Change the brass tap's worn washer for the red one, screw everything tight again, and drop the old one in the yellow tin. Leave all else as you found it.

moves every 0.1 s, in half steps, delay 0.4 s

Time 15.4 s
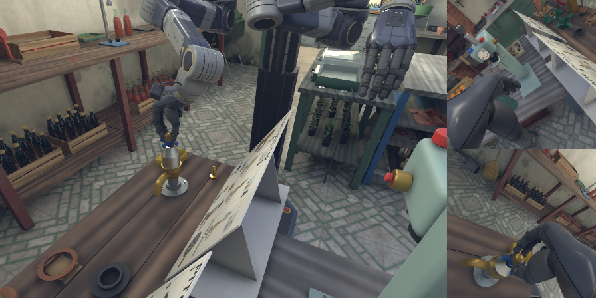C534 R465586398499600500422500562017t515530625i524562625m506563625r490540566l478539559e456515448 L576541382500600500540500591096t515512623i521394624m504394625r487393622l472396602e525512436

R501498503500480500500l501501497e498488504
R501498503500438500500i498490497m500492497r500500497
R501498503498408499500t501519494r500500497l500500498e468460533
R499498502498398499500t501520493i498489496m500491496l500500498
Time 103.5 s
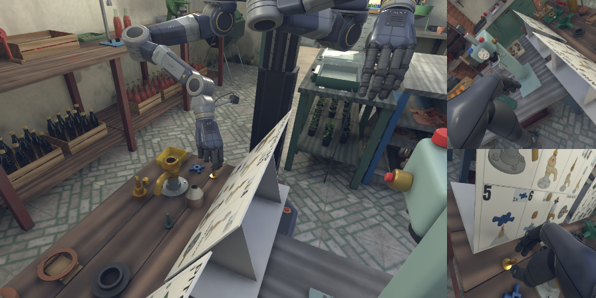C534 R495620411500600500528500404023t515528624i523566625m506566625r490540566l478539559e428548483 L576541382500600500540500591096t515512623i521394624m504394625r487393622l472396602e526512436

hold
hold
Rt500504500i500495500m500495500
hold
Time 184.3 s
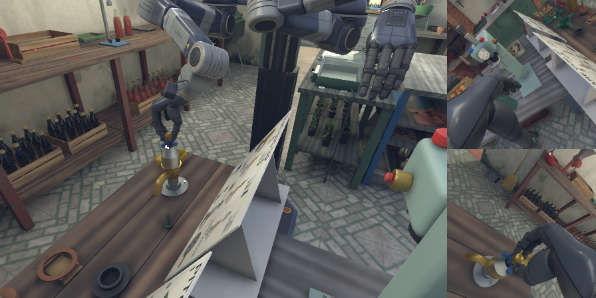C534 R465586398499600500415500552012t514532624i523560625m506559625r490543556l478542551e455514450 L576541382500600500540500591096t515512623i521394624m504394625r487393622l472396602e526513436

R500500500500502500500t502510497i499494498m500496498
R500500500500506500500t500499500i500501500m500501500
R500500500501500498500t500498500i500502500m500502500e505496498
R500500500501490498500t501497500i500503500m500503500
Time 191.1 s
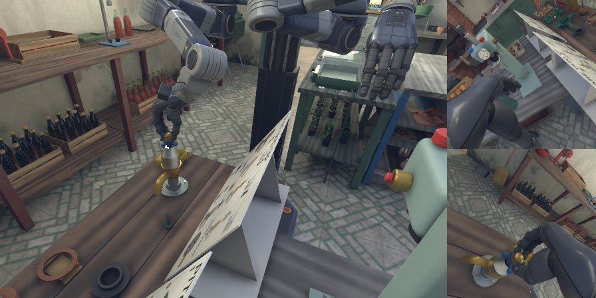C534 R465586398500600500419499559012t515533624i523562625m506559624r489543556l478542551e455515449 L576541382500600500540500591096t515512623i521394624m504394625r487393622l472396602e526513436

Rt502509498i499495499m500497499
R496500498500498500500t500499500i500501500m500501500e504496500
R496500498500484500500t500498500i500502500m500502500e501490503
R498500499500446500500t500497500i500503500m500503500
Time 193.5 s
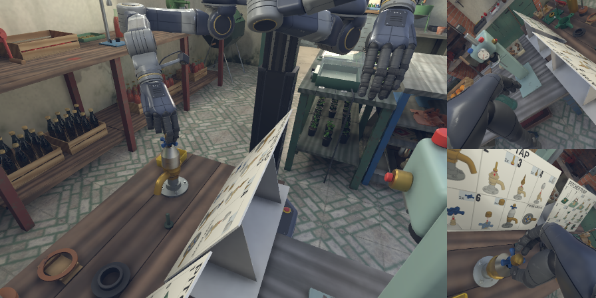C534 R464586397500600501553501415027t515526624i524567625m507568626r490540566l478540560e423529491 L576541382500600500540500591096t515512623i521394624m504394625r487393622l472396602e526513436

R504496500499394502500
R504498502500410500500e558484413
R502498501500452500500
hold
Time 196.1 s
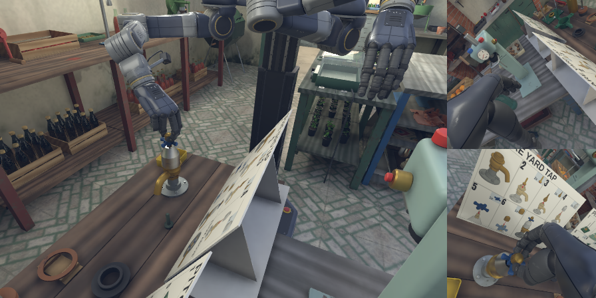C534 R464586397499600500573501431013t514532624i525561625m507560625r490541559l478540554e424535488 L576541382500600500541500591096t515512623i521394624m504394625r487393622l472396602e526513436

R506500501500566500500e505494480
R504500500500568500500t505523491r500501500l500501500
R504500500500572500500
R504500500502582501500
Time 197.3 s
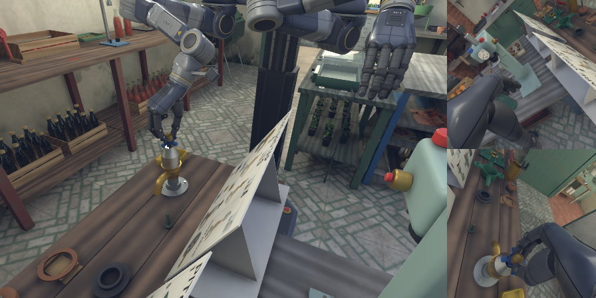C534 R465586398500600500416500445013t513532624i524560625m506560624r490543556l478542551e435516468 L576541382500600500540500591096t515512623i521394624m504394625r487393622l472396602e526513436

R500500500502598501500e566484457
R500500500500558500500
hold
R499500502501504498500
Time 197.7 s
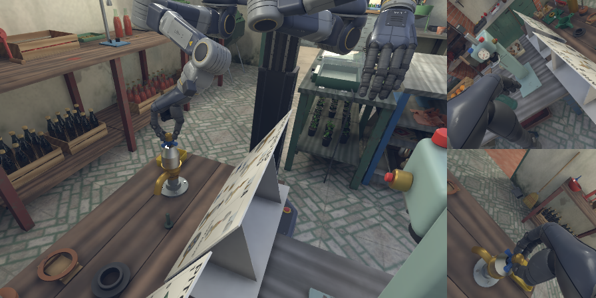C534 R465586398500600499405500533013t514532624i524560625m506560625r490543556l478542551e453516451 L576541382500600500540500591096t515512623i521394624m504394625r487393622l472396602e526513436

hold
hold
R499500502500502500500t504517494i498492497m500492497
R499500502500504500500t501505499i499498499m500498499
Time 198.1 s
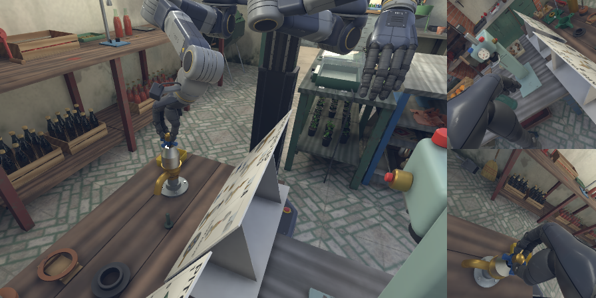C534 R465586397499600499423500564013t515533624i524560625m506560625r490543556l478542551e457515448 L576541382500600500540500591096t515512623i521394624m504394625r487393622l472396602e526513436

R499500502501498498500t500499500i500501500m500501500
R501500503501482498500t500498500i500502500m500502500e499492502
R501500503501446498500t501497500i500503500m500503500
R501500503503412499500t501496500i500505500m500505500e473462531
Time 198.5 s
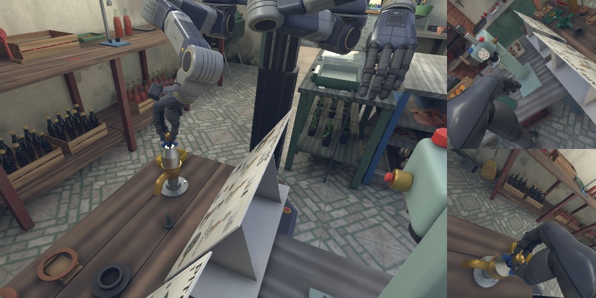C534 R465586397499600499424500564013t515532624i524560625m506560625r490543556l478542551e457515448 L576541382500600500540500591096t515512623i521394624m504394625r487393622l472396602e526513436

R501498503502398501500t500495500i500505500m500505500r500499504l500499501
R500498504500396500500t500497500m501504500l501497504e456462552
R502498505501396498500r500498507l501498506e440486561
R503498504500396500500l500500504
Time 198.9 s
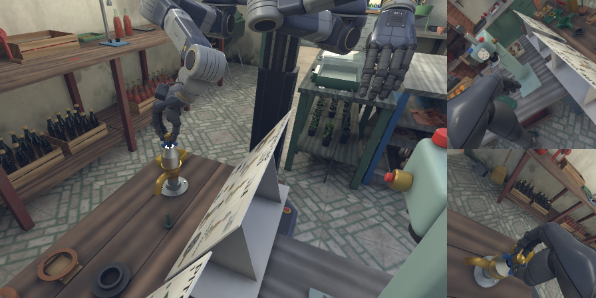C534 R465586397500600500409500541019t515529624i524563625m505564625r490543556l478542551e454510452 L576541382500600500540500591096t515512623i521394624m504394625r487393622l472396602e526513436

R502500501498396499500r500499505l500500503e426518579
R502500501499396497500r500500502e424538587
R501498503499400497500r500500502e431546591
R501496503498404499500l500500501
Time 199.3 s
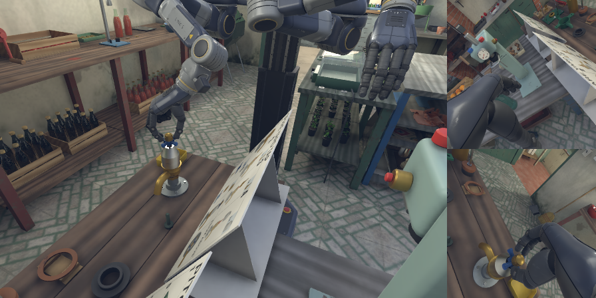C534 R465586398500600501407500463027t515525624i524567625m506568625r490541562l478540556e442506465 L576541382500600500540500591096t515512623i521394624m504394625r487393622l472396602e526513436

R502498501498414499500e463546564
R500498500498424499500l501500501e471556548
R498500499498430499500
R500500500500432500500
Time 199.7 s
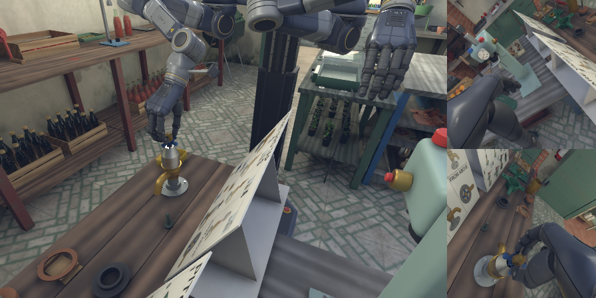C534 R465586398500600501460500408027t515525624i524567625m506568625r490540565l478540558e428513484 L576541382500600500540500591096t515512623i521394624m504394625r487393622l472396602e526513436

R502498501500432500500
R502498501500432500500
R502500501500424500500
R502500501500414500500
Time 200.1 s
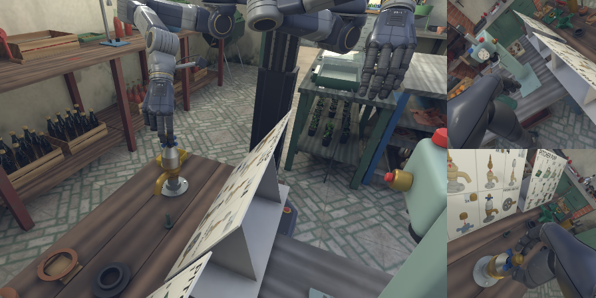C534 R465586398499600500511500401027t515525624i524567625m506568625r490540566l479540559e423521491 L576541382500600500540500591096t515512623i521394624m504394625r487393622l472396602e526512436

R502500501500406500500
R504500502500400500500
R504498500500396500500e546500405
R502498501499394502500
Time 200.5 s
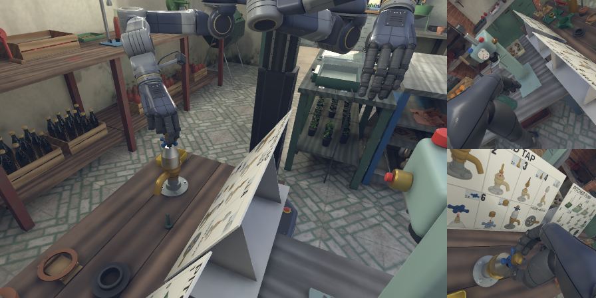C534 R465586398500600500566500425027t515525624i524567625m506568625r490540566l479540559e424537488 L576541382500600500540500591096t515512623i521394624m504394625r487393622l472396602e526512436

R502496501499414502500
R504498502501456503500
R501498503501488503500
hold
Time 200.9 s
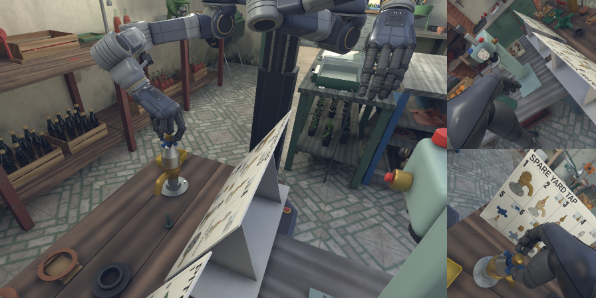C534 R465587398500600500598500482027t515525624i524567625m506568625r490540566l479540559e430540474 L576541382500600500540500591096t515512623i521394624m504394625r487393622l472396602e526513436

R501498503
hold
Rt500502500i500498500m500497500
Rt500511500i500490500m500489500
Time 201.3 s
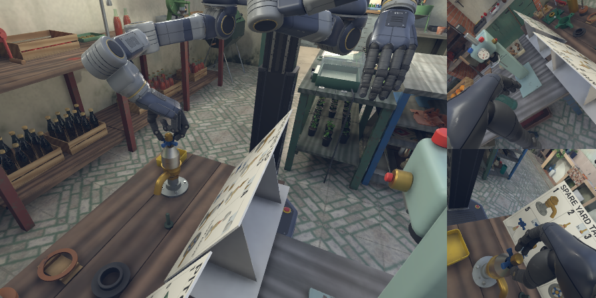C534 R465586397500600500598500521027t515525624i524567625m506568625r490540566l479540559e437538464 L576541382500600500540500591096t515512623i521394624m504394625r487393622l472396602e526513436

hold
Rt501506499i499497499m500497499
Rt502516494i498494497m499495496r500500497l500500498
Rt504527489i497489495m499490494
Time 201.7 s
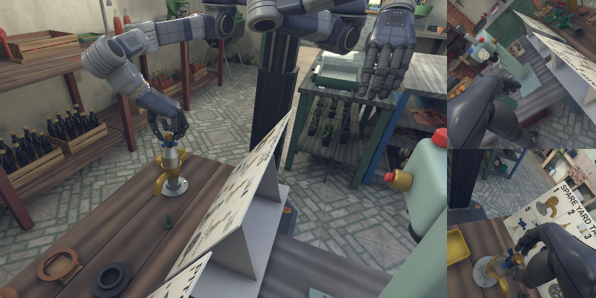C534 R465586397500600500598500521025t515526624i524566625m506567625r490540566l479540559e437538464 L576541382500600500540500591096t515512623i521394624m504394625r487393622l472396602e526513436

R502498501500504500500t504528488i498486495m499488494r500500497l500500497
R504498502499540502500t504527489i497485495m500488495r500500497e475500532
R504498502499582502500i497484495m500488495r500500497l501501498
R503498504498602499500r500500497l501501498e445506595
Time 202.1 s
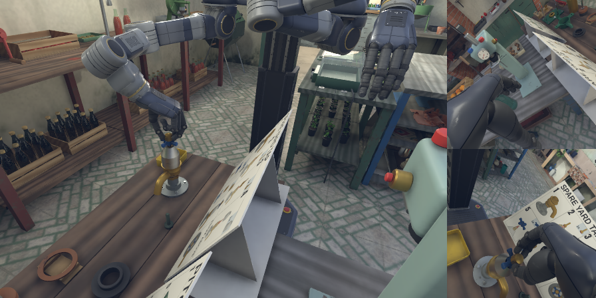C534 R465586397500600500598500521015t515532624i524562625m506561625r490540565l479540559e437538464 L576541382500600500540500591096t515512623i521394624m504394625r487393622l472396602e526513436

R503498504498606499500t504528488r500500497l500501498
R504498502500600500500
R504498502500592500500r500501497l500500498e476456560
R504498502498584499500e485430542
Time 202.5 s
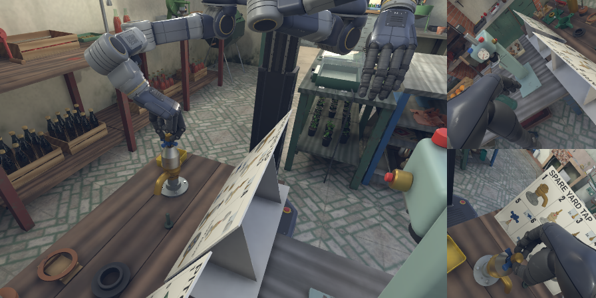C534 R465586397499600500600501490013t515533624i524562625m506560624r490540561l479540555e431539472 L576541382500600500540500591096t515512623i521394624m504394625r487393622l472396602e526513436

R504498500498574499500l500501498
R504498500500568500500r499501499
R504500500500568500500e510444489
R504500500500568500500e511472479
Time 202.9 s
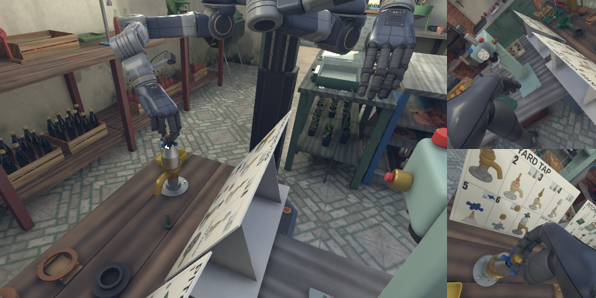C534 R464586398499600500566501425013t514533624i524561625m506560624r491540558l479541553e423534489 L575541382500600500540500591096t515512623i521394624m504394625r487393622l472396602e526513436

R504500500502568501500r500502499
R504500500502572501500
R504500500500582500500
R503500499500590500500
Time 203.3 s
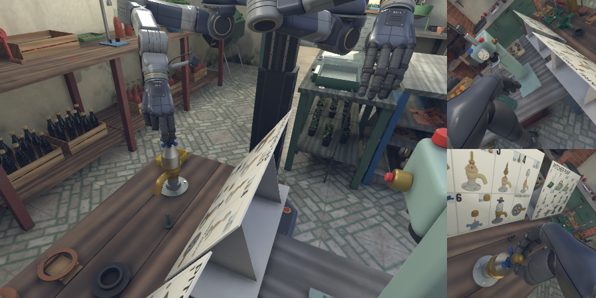C534 R464586398499600500517500402012t513533624i524561625m506560624r490542557l478542551e423520491 L576541382500600500540500591096t515512623i521394624m504394625r487393622l472396602e526513436

R504500497502598501500t508528488e546496409
R504500497502606501500
R504500497502608501500e561514407
R502500496502608501500
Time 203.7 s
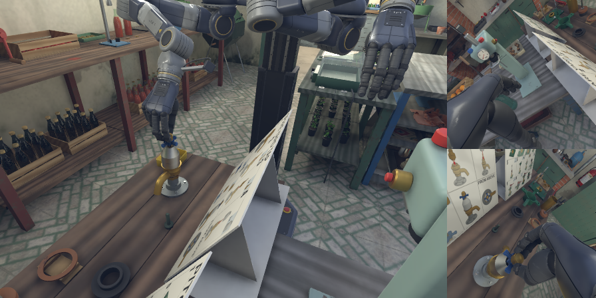C534 R465586398500600500455500411012t512533624i524561625m506560624r490543556l478542551e428517480 L576541382500600500540500591096t515512623i521394624m504394625r487393622l472396602e526513436

R501502498502608501500e568514424
R501502498502608501500e573486436
R501502498502608501500e578474443
R500500500502602501500e570482455
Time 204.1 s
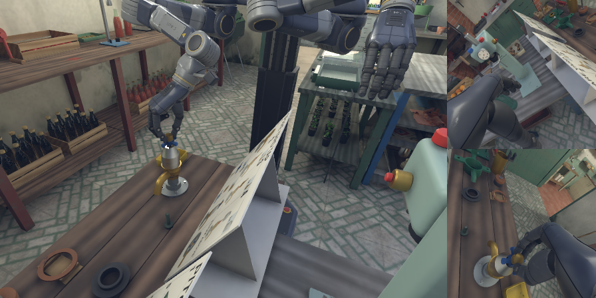C534 R465586398500600499409500459012t513533624i524561625m506560624r490543556l478542551e437518465 L576541382500600500540500591096t515512623i521394624m504394625r487393622l472396602e526513436

R500500500500566500500e545490473
R500500500500526500500
Rt510528488i497486494
hold
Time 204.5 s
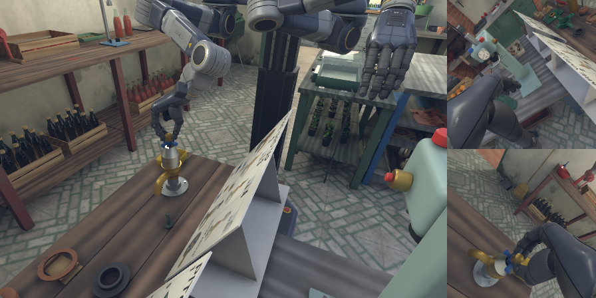C534 R465586398499600500412499547012t513533624i524561625m506560624r490543556l478542551e456515449 L576541382500600500540500591096t515512623i521394624m504394625r487393622l472396602e526513436

Rt509523491i498488495m499490496
Rt503509498i500495499m500496499
R498498499t499499500i501500500m500501500
Rt500498500i500502500m501502500
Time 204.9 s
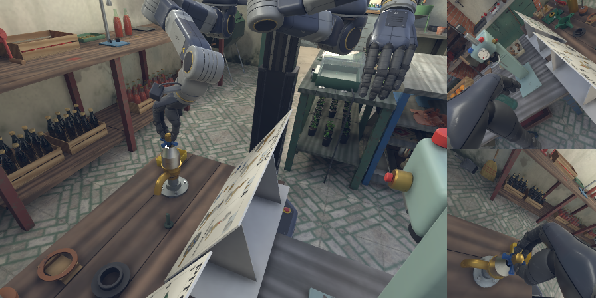C534 R465586398499600500423499564012t511533623i524560625m506560624r490543556l478542551e458514448 L576541382500600500540500591096t515512623i521394624m504394625r487393622l472396602e526513436

R499496502t500497500i499503500m500503500
R501486503t501497500i499504500m500504500
R501476503t503496500i500504500m500505500r500499502l500500502
R503470504501492498500t503497500i500503500m500503500r500498506l500499503
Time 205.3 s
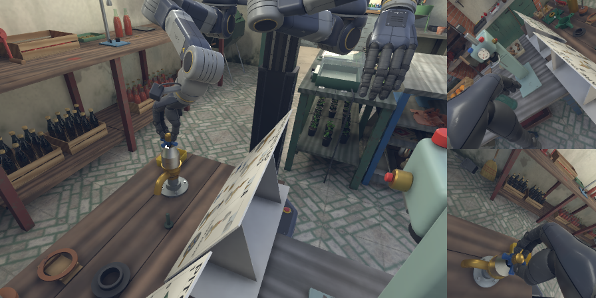C534 R465586397499600500423499564014t511532624i524561625m506561625r490543556l478542551e458514448 L576541382500600500540500591096t515512623i521394624m504394625r487393622l472396602e526513436

R504464502500482500500t503498500r500498504l500499505
R503468495500474500500r500498506l501498505
R503480486500468500500r500499505l500499503
R504496475500466500500
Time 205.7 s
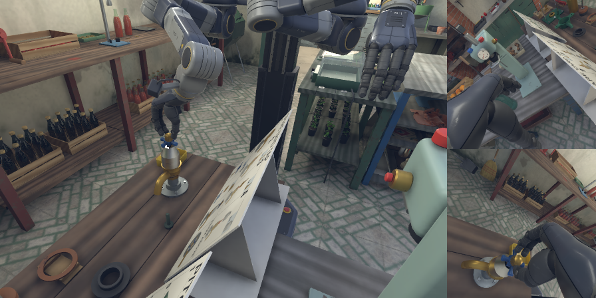C534 R465583397499600500423499563024t512527624i524566625m506567625r490543557l478542552e457512449 L576541382500600500540500591096t515512623i521394624m504394625r487393622l472396602e526513436

R506512467500466500500l500500502e513502491
R504528457500464500500r500500501
R506538449500464500500r500500501
R507550443500466500500
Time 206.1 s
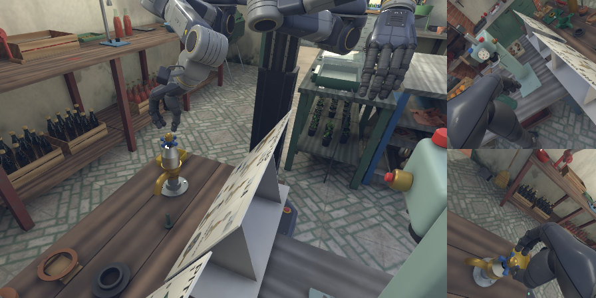C534 R465577396499600500413500548026t514526624i523567625m506567625r490540563l478540557e457509450 L576541382500600500540500591096t515512623i521394624m504394625r487393622l472396602e526513436

R507560438498466499500l501499501
R504566439497466501500e527546478
R505568442497466501500e531544478
R507568443498464499500
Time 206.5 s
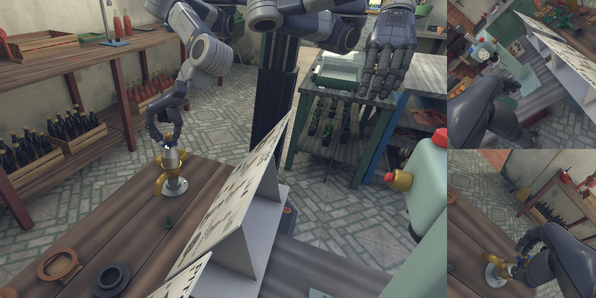C534 R466584384500600501402500520026t515526624i523567625m506567625r490540566l478540559e462514446 L576541382500600500540500591096t515512623i521394624m504394625r487393622l472396602e526513436

R507568447498464499500
R504562457497466501500
R503552468497466501500
R502540479498466499500
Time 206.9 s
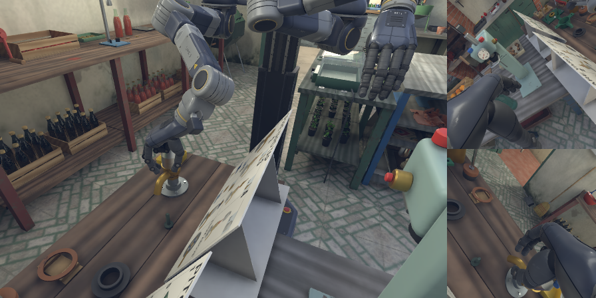C534 R467597372500600501400500497026t515526624i523567625m506567625r490540566l479539560e466521442 L576541382500600500540500591096t515512623i521394624m504394625r487393622l472396602e526513436

R501530489498468499500
R501518498498478499500
hold
hold
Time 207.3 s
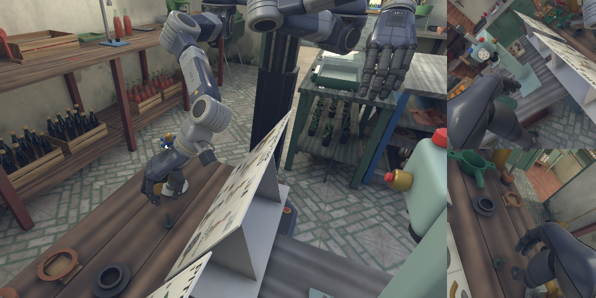C534 R468612361500600501405500467026t515526624i523567625m506567625r490540566l479539560e470533440 L576541382500600500540500591096t515512623i521394624m504394625r487393622l472396602e526513436

R502498501
hold
R501500503t500501500i500499500m500499500
R500512504t501504500i500498500m500498500l500500499
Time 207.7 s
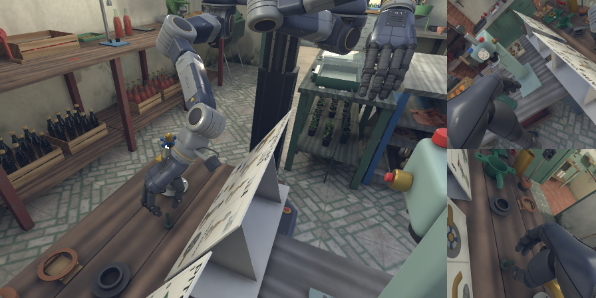C534 R468615360500600500410500455026t515526624i523567625m506567625r490540566l479539560e467533441 L576541382500600500540500591096t515512623i521394624m504394625r487393622l472396602e526513436

R498526504t500501500i500499500m500499500e514514494
R499530502t501505499i500497499m500498499r500500499e516518495
R499526502499500502500t500499500i500501500m500501500r499500500
R500522504r500500501
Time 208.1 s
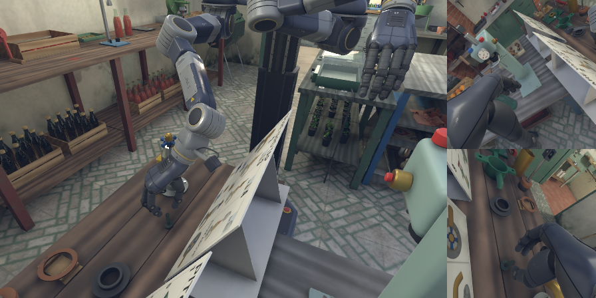C534 R468616360500600500410500456025t515527624i523566625m506567625r490540566l479539560e467534441 L576541382500600500540500591096t515512623i521394624m504394625r487393622l472396602e526513436

R500516504t500497501m500501501r500500501l500500501
R501508503
hold
hold
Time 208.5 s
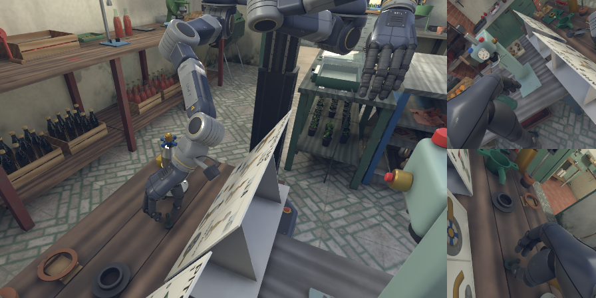C534 R468622360500600500410500456020t515530623i523564625m506565624r490540566l479539559e469537440 L576541382500600500540500591096t515512623i521394624m504394625r487393622l472396602e526513436

hold
hold
hold
R498496504
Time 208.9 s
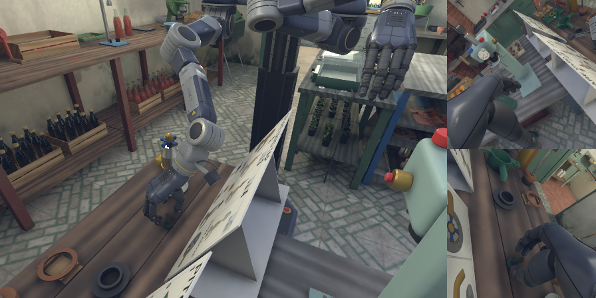C534 R468624360499600500410499456024t515527624i523566625m506566625r490540567l478539560e470538440 L576541382500600500540500591096t515512623i521394624m504394625r487393622l472396602e526513436

R497496505
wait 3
Rt500505500i500496500m500495500
hold
Rt500505500i500495500m500495500
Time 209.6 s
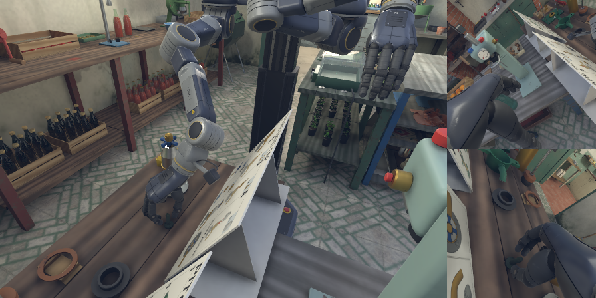C534 R467624360499600500410499456024t515527624i523566625m506566625r490540567l478539560e469538440 L576541382500600500540500591096t515512623i521394624m504394625r487393622l472396602e526513436

Rt500504500i500495500m500495500
Rt500504500i500495500m500495500
Rt500504500i500495500m500495500
R501498503t500504500i500496500
Rt500503499i500498499m500498499r500500499l500500499
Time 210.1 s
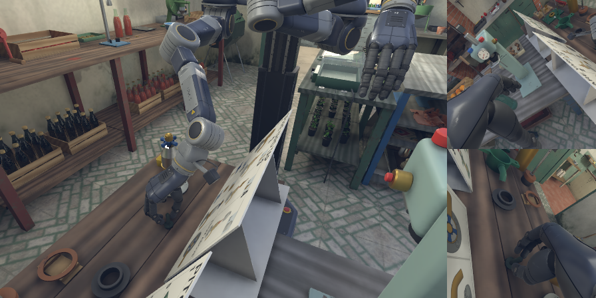C534 R467624360499600500410499456014t515532624i523562625m506561625r490540567l478539560e469538440 L576541382500600500540500591096t515512623i521394624m504394625r487393622l472396602e526513436

Rt500507498i499497499m500496498r500500497l501500497
Rt500504498i500498499m500498499
R501494503r500500497
R501482503r500500497l500501498
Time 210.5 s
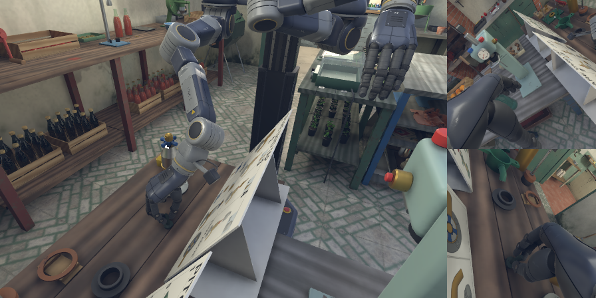C534 R467624360499600500410499456005t515536624i524556625m506556625r490540566l478539560e469538440 L576541382500600500540500591096t515512623i521394624m504394625r487393622l472396602e526513436

R501464503t501503500
R500446504r500501498l500501498
R499430506500498500500r500501498
R499412511501496498500e477442511
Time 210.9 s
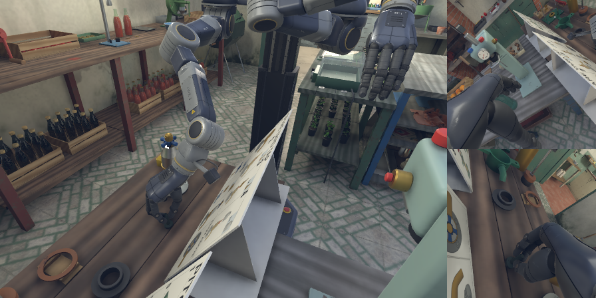C534 R467623360499600500410499456003t515537623i524556625m506554625r490540563l479539557e469538440 L576541382500600500540500591096t515512623i521394624m504394625r487393622l472396602e526513436

R498400517501496498500i499497499m500498499e473432518
R498398526500496500500t501505498i499496499m500497499r500501499l500500499e472428524
R497400537500496500500l500501499
R494404546t501506498r500501498l500501498
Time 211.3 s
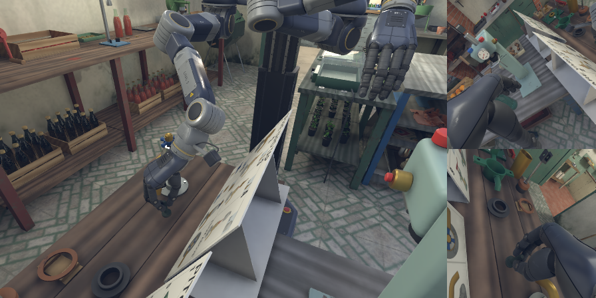C534 R467610361499600500411499455003t515538624i524556625m506554625r490541561l479540555e466531442 L576541382500600500540500591096t515512623i521394624m504394625r487393622l472396602e526513436

R493412557502496501500
R492422568503496499500e456452552
R490432578501496498500r499501499e443474559
R488442586e432500564
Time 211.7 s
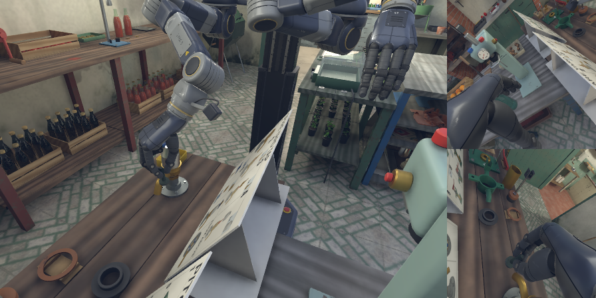C534 R467588367500600499412499452002t515538624i524556625m506553624r490542560l478541554e459514447 L576541382500600500540500591096t515512623i521394624m504394625r487393622l472396602e526513436

R488458595502496501500e431518566
R487478601503496499500e431538566
R487496601501496498500e433558567
R488516599e444550566
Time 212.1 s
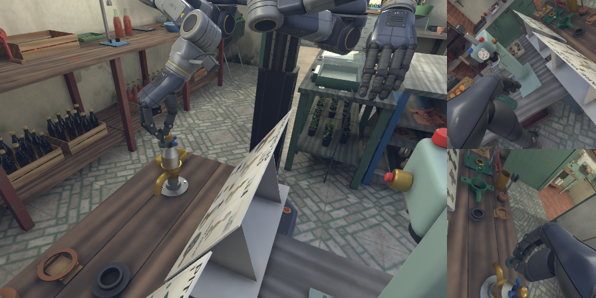C534 R465572383499600499414499450001t515538624i524556625m506553624r490542558l478541553e448503460 L576541382500600500540500591096t515512623i521394624m504394625r487393622l472396602e526513436

R488536595500498500500e458534566
R490554587502496501500e467528560
R493570575e472532551
R493582562501498498500e479536541
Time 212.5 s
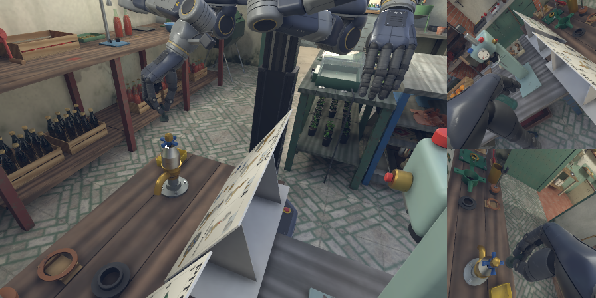C534 R461569407500600499415499447001t515538624i524556625m506553624r490543558l478541553e430512478 L576541382500600500540500591096t515512623i521394624m504394625r487393622l472396602e526513436

R495590549501496498500e485540530
R496594538e489546517
R499592529500496500500e494550508
R502584519e498550499
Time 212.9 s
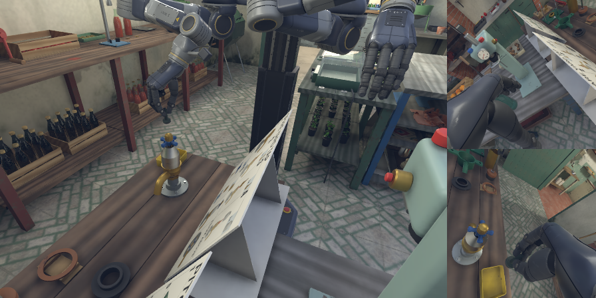C534 R459582422499600500416499445001t515538624i524556625m506553624r490543558l478541553e425517488 L576541382500600500540500591096t515512623i521394624m504394625r487393622l472396602e526513436

R502570510500496500500e499540493
R502554505e503530495
R501536503499498502500
R502516501
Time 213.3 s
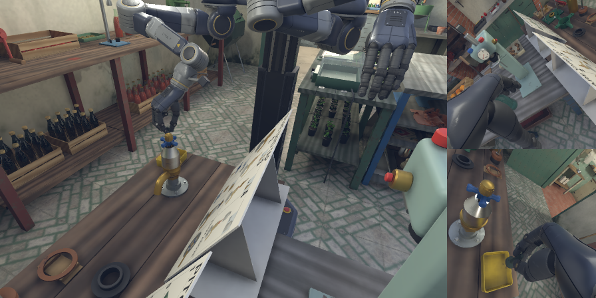C534 R458602430500600500418500443001t515538624i524556625m506553624r490543558l478541553e422527493 L576541382500600500540500591096t515512623i521394624m504394625r487393622l472396602e526513436

hold
hold
hold
hold
